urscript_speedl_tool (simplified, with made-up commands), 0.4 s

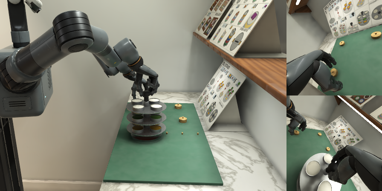R 12 346 1125, -1 100 0, 86 1 51, 28, tips 16 25 123, 26 70 125, 6 69 124, -13 42 57. L -18 459 1419, 0 100 0, -77 0 -63, 56, tips 17 -10 124, 27 -82 125, 6 -83 124, -13 -41 66. Base. Camera 561, 0 31 95, 100 0 0

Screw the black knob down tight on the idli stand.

right: speedl(in_tool([-0.001, 0.004, 0.000, -0.02, 0.00, 1.94]), a=5)
right: rq_move(219)
right: set_thumb([0.000, 0.000, 0.000])
right: set_index([0.000, 0.000, 0.000])
right: set_middle([0.000, 0.000, 0.000])
right: set_ring([0.000, 0.000, 0.000])
left: speedl(in_tool([0.000, 0.000, 0.000, 0.00, 0.00, 0.00]), a=5)
left: rq_move(106)
left: set_thumb([0.000, 0.000, 0.000])
left: set_index([0.000, 0.000, 0.000])
left: set_middle([0.000, 0.000, 0.000])
left: set_ring([0.000, 0.000, 0.000])
set_base([0.000, 0.000, 0.000])
